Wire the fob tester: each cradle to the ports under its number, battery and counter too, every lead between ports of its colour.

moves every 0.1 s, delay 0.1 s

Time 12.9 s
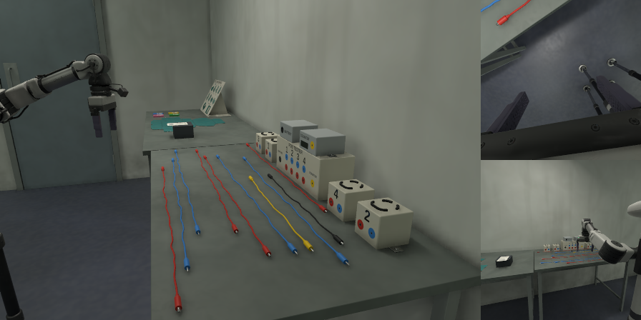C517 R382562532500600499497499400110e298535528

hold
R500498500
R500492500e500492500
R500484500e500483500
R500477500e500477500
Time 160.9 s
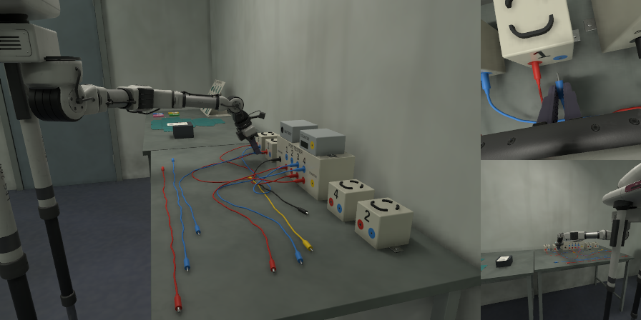C517 R519599587541591511526500403010e411533549

R502504501
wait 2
R500500500
R501500500
R503500499
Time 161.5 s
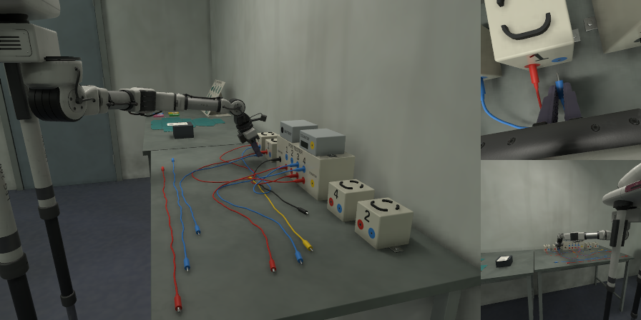C517 R520600587541590510525500403010e412534549

R506499499
R509499499501500499500
R510500499
R510500500
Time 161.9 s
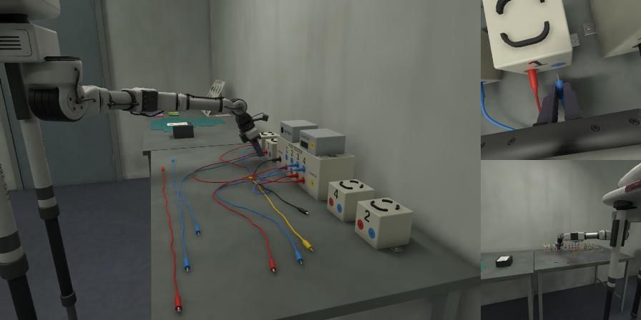C517 R522600587542590511525500403010e414534548

R509500501
R508500503
R508500503500500500500e513496495
R510500504e514496494
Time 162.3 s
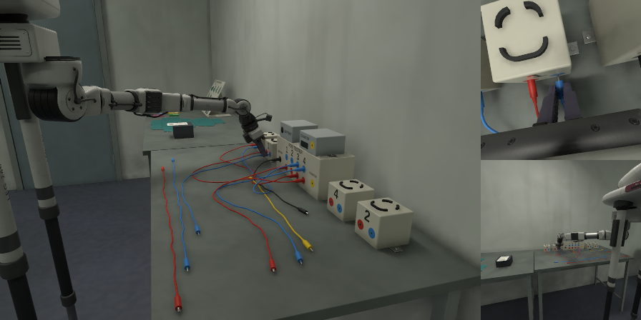C517 R526600587542590511525500403010e418535546

R510500504e513500494
R511500504
R511500504
R508500503
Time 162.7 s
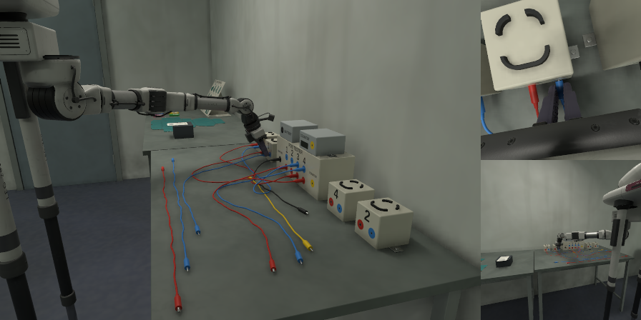C517 R528600587541591510525500403010e423534543

hold
hold
R504500502
R500500501
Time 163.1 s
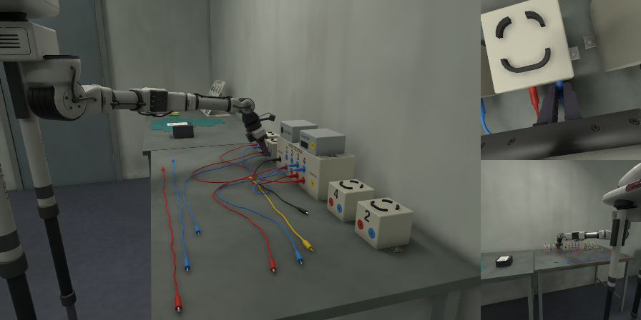C517 R528600587540591510525500403010e424534543

hold
R500500501
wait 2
R500500500500500500510
hold
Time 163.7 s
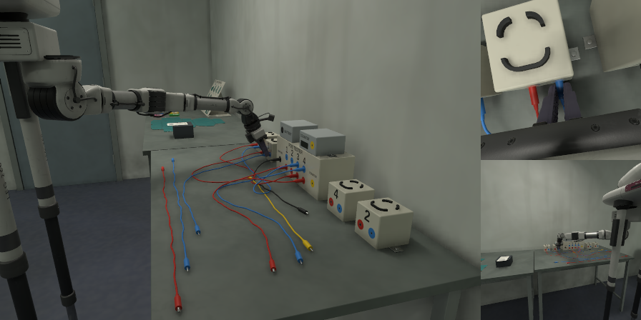C517 R528600587542590511525500403010e421535544

hold
hold
hold
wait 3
R496496499
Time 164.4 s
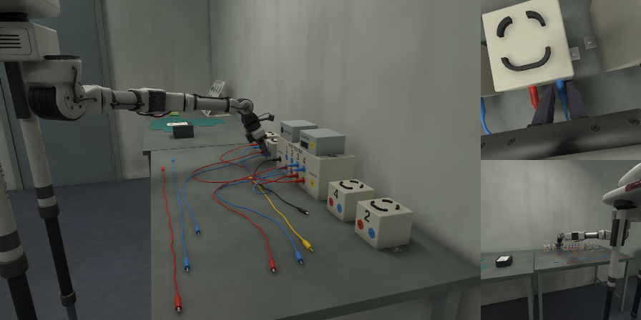C517 R528600588542590511525500403020e421534544

R492491498500501500500
R485484497500503500500
R481478494500505500500
R476475488500506500500e468485513
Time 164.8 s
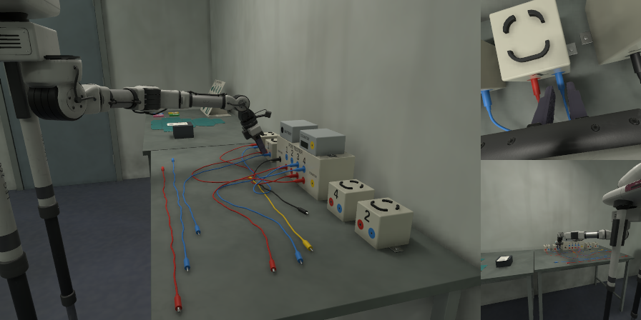C517 R522593586542590509521500402020e413531548

R475475480500508500500e465484512
R476480469500510500500e464488509
R478486459499512500500e466491507
R481491449499515500500
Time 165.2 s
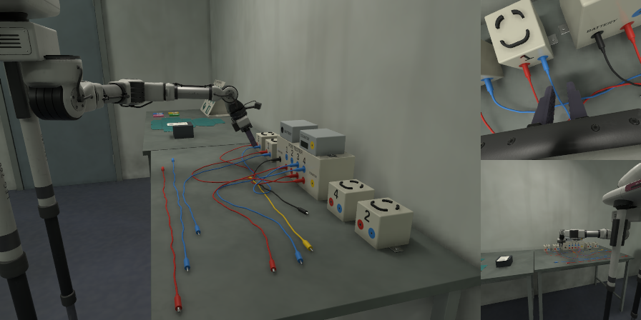C517 R513585576543590505510500400020e401527552

R482497442500516501500
R484496438500516501500e480497502
R483497437499517501500e484495502
R483498438499517501500e487496501
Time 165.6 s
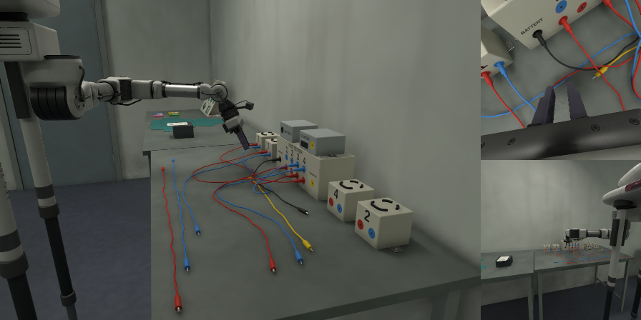C517 R504583548542590493484500401020e388524554

R483498437499517500500e490499501
R483497437499516500500e494499500
R483498437500516500500e498500500
R483499438500517501500e502501501
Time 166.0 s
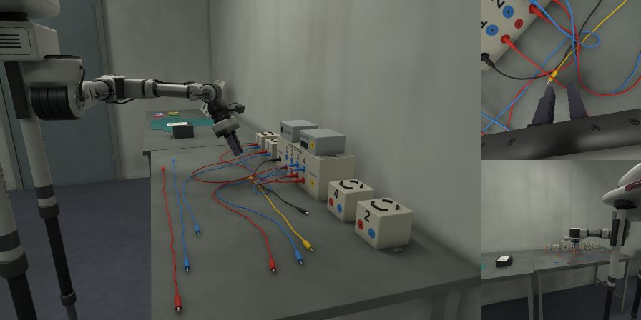C517 R497581525540590484464500407020e385523554

R483500438499517501500e507500499
R483501438499517500500e510501500
R483502438500516500500e515502499
R483503438500516500500e519501499
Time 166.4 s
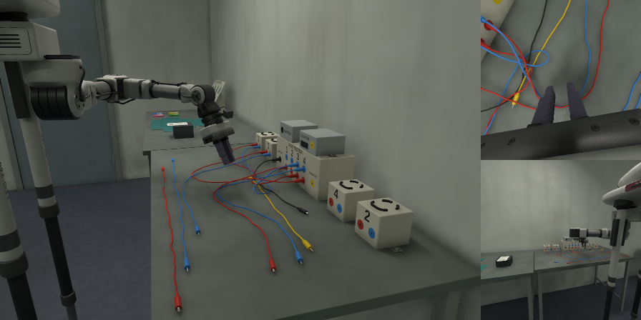C517 R489581498535590475442500419020e387523554

R483504438499516501500e523501498
R482503438499516501500e529501496
R482503438500516500500e533502495
R483503439500517500500e538502492
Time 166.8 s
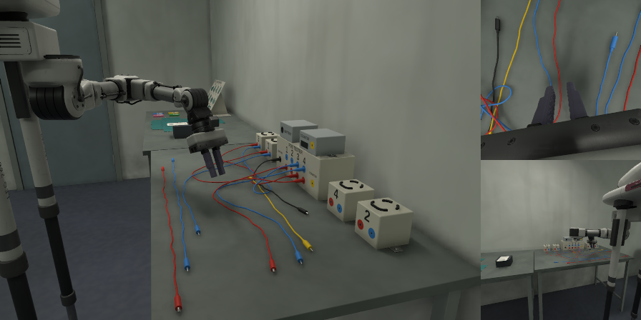C517 R481583472527591468424499435020e397523553

R483504439499516500500
R483505443499516500500
R485508448499515500500
R488514459500514500500e535507485
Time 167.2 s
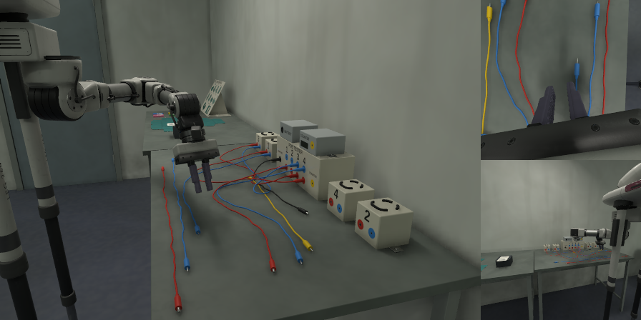C517 R473585444518590461410499457020e419526546

R491520471500513500500
R495523484500510500500
R498523494499508500500
R499518499500505500500
